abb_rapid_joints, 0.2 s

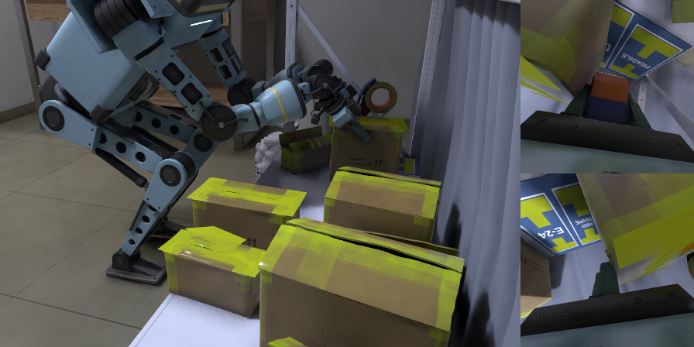R joints 74 -12 -32 77 -10 -66 38, 704 39 489, 69 16 -71, -4 98 18, 0. L joints 63 10 -13 99 5 -71 21, 692 227 488, 71 -3 -71, -6 99 -11, 58. Torso joints 112. Base. Camera 669 -1211 899, -20 89 -40, 98 22 0
T_ROB_R: MoveAbsJ [74.3,-12.1,-31.7,76.6,-10.4,-65.9,37.9], vmax, fine, tool0;
T_ROB_R: g_MoveTo 0.0;
T_ROB_L: MoveAbsJ [62.9,10.1,-12.7,99.1,5.4,-70.5,21.1], vmax, fine, tool0;
T_ROB_L: g_MoveTo 57.5;
Set_torso [111.7];
Set_base [0.0,0.0,0.0];

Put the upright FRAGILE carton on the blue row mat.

T_ROB_R: MoveAbsJ [78.7,-12.9,-31.3,69.8,-11.8,-64.4,43.3], vmax, fine, tool0;
T_ROB_R: g_MoveTo 0.9;
T_ROB_L: MoveAbsJ [69.4,9.6,-14.2,90.0,10.3,-66.9,16.6], vmax, fine, tool0;
T_ROB_L: g_MoveTo 48.1;
Set_base [0.2,0.3,0.0];
